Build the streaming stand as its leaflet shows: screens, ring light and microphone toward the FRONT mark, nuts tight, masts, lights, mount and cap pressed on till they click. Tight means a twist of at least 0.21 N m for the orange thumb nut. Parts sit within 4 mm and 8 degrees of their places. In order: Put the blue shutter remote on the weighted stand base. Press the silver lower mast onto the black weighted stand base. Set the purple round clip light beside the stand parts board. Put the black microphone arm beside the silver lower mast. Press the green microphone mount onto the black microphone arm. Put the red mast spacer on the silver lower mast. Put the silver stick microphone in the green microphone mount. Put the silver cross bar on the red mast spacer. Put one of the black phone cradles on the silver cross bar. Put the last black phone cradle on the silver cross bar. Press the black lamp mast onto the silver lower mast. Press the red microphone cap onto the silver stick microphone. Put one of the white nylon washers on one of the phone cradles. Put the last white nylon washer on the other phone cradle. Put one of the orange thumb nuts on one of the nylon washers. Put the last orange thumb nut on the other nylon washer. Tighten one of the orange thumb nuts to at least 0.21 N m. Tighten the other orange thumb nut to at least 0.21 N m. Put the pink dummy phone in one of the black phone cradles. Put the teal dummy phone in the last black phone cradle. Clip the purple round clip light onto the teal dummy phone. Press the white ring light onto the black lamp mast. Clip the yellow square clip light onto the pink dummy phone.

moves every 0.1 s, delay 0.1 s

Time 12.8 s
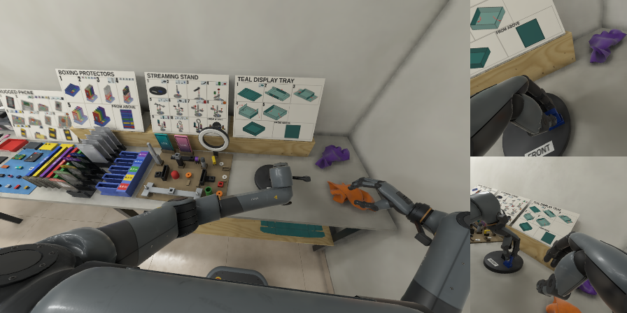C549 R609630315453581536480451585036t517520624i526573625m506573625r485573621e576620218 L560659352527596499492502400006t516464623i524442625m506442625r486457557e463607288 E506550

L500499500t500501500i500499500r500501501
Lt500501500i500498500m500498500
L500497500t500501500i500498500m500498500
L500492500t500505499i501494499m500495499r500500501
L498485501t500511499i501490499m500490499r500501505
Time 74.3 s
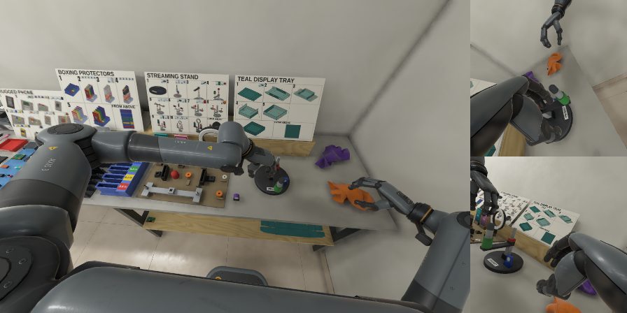C549 R609630315453581536480451585036t517520624i526573625m506573625r485573621e577620218 L521622334501600504402502478046t516485623i526422625m506422624r487460566e413562310 E506550

L442516503499479501500
L442517503499479501500e461496463
L441517503500479501500
L441516503500479501500
L441516503499478500500
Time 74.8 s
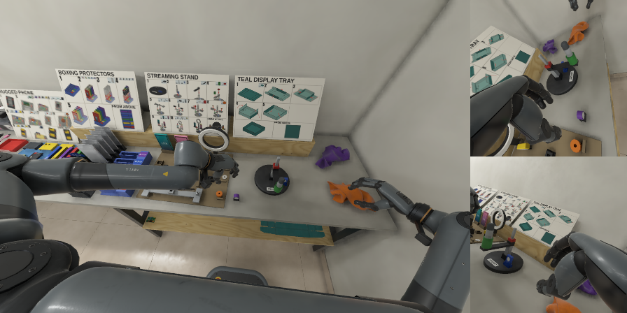C549 R609630315453581536480451585036t517520624i526573625m506573625r485573621e576620218 L488631336500600503420502441046t516485624i526422625m506422624r487460566e389563290 E506550

L442516503499478500500
L442517504499479501500
L442517504500479501500
L442516504500479500500
L443515503500479500500
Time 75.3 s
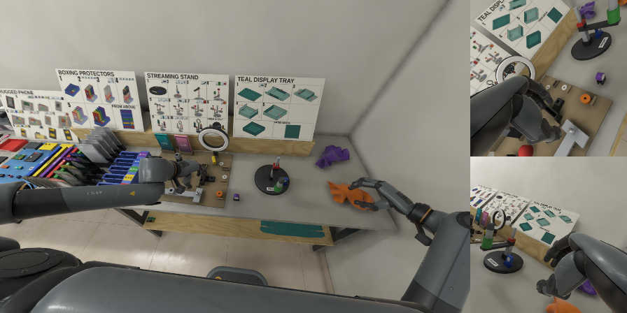C549 R609630315453581536480451585036t517520624i526573625m506573625r485573621e576620218 L456640338499600502451501413046t516485624i526422625m506422624r487460566e377556270 E506550

L446515503500480500500e495484484
L453515503500483500500e497489489
L461515503500486500500
L471516502499489500500
L479517501499492500500
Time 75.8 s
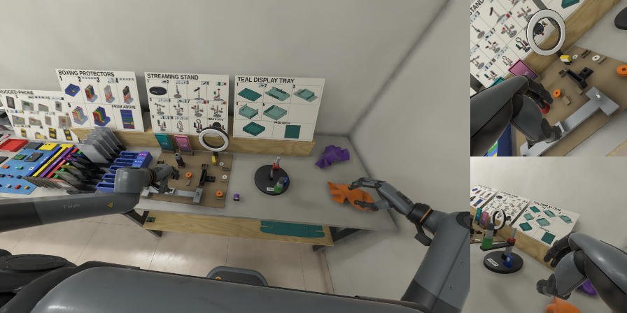C549 R609630315453581536480451585036t517520624i526573625m506573625r485573621e576620218 L430649340500600501481501402046t516485624i526422625m506422624r487460566e374550261 E506550

L489515500
L497511500
L500506500
hold
hold
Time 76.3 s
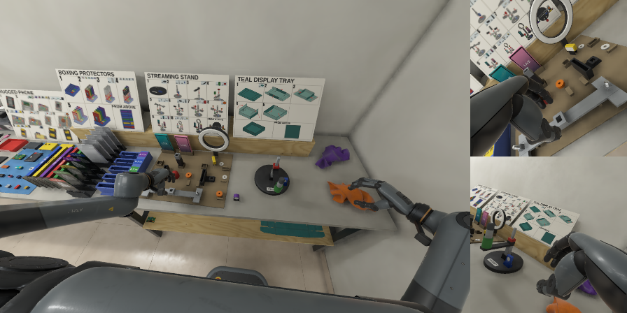C549 R609630315453581536480451585036t517520624i526573625m506573625r485573621e576620218 L425655340500600501486501401046t516485624i526422625m506422624r487460566e374554260 E506550

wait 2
L501506501501499500500
L501512501
L500517500
L500520500
L500520500
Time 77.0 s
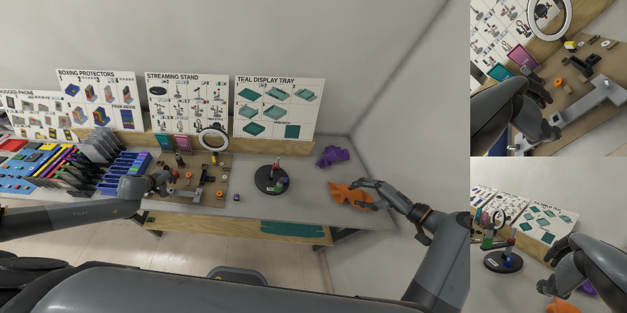C549 R609630315453581536480451585036t517520624i526573625m506573625r485573621e576620218 L426659341500600502487501401046t516485624i526422625m506422624r487460566e375559260 E506550

L500516500
L500510500
L500505499
hold
L500501500
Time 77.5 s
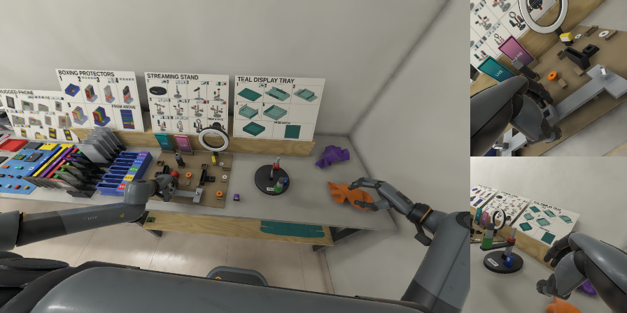C549 R609630315453581536480451585036t517520624i526573625m506573625r485573621e576620218 L426667341500600501487501401046t516485624i526422625m506422624r487460566e376566260 E506550

hold
hold
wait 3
L501500499
hold
hold
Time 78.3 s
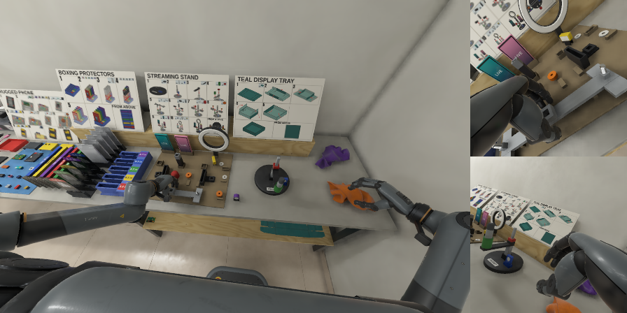C549 R609630315453581536480451585036t517520624i526573625m506573625r485573621e576620218 L426667340500600501487501401046t516485624i526422625m506422624r487460566e376566260 E506550

hold
Lt500494500i499506500m500505500
Lt500488500i499512500m500511500
Lt500487500i499513500m500512500
Lt500488500m500512500
Lt500495500i500502500m500505500
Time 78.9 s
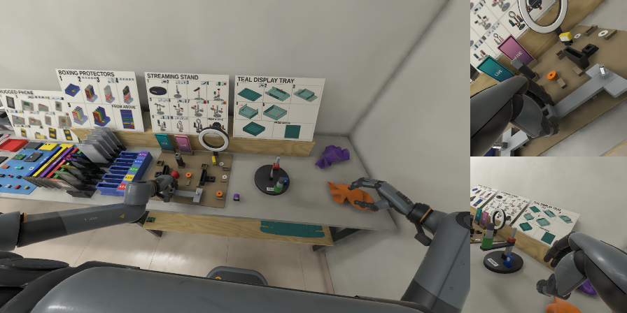C549 R609630315453581536480451585036t517520624i526573625m506573625r485573621e576620218 L426667340500600501487501401024t516474624i525433625m506433625r487460566e376566260 E506550

Lt501494498i500505499m500503499
L500500500t503479492i499512496m500509495r500500498
Lt504468486i498519493m500515492r500500497
L500496500t504467486m500515493
L500489500t505464484i498520493m500516493r500500497
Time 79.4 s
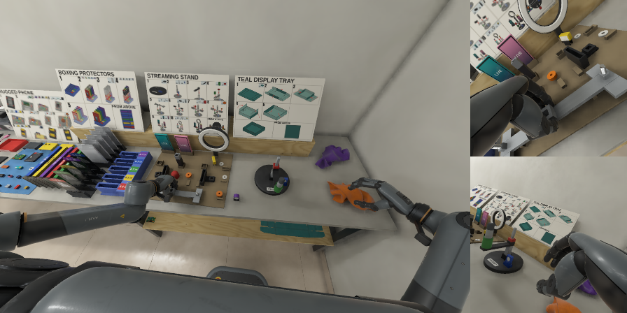C549 R609630315453581536480451585036t517520624i526573625m506573625r485573621e576620218 L426667340500600501487501401020t516471623i525435625m506435624r487460564e376566260 E506550

L501479500r500500497
L503469501
L512462502t505466485r500500497
L526459505t505468486i498519493m500516493
L540463507t505470487i499518493m500515493r500499497e503494514
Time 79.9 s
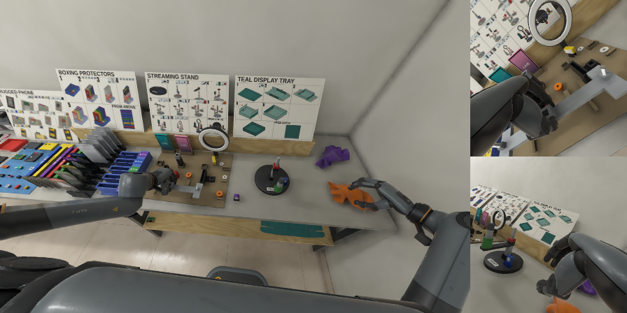C549 R609630315453581536480451585036t517520624i526573625m506573625r485573621e577620218 L430652341500600502487502401020t516471623i525435625m506435624r487460560e375556260 E506550

L551471509t505471488i499517494m500514494e507512522
L556478510500499500500t505472489r500499498e512527528
L558481510t505471489r500499499e516531532
L558481509r500499499
L558481509500500500500
